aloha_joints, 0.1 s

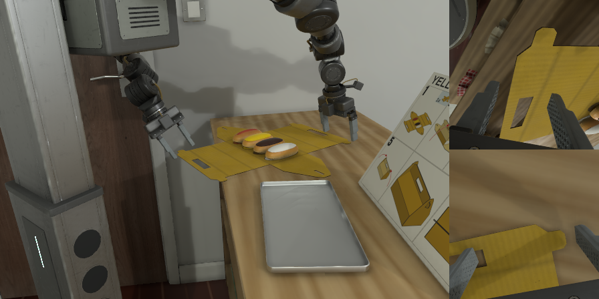R joints 74 14 -115 39 -51 1 -38, 684 -293 27, 21 -8 -97, -34 -94 0, 110. L joints 58 22 -123 122 -16 -58 34, 291 28 32, 25 -45 -86, 86 -31 41, 56. Torso joints 870. Base. Camera -428 -773 422, 70 62 -35, 64 -76 -5
[1.015, 0.377, -2.150, 2.134, -0.276, -1.020, 0.589, 0.51, 1.287, 0.250, -2.014, 0.678, -0.882, 0.021, -0.663, 1.00, 0.870, 0.000, 0.000, 0.000]

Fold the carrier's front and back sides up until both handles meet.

[1.008, 0.368, -2.148, 2.106, -0.268, -1.005, 0.580, 0.51, 1.277, 0.241, -2.018, 0.658, -0.875, 0.027, -0.668, 1.00, 0.869, 0.000, 0.000, 0.000]
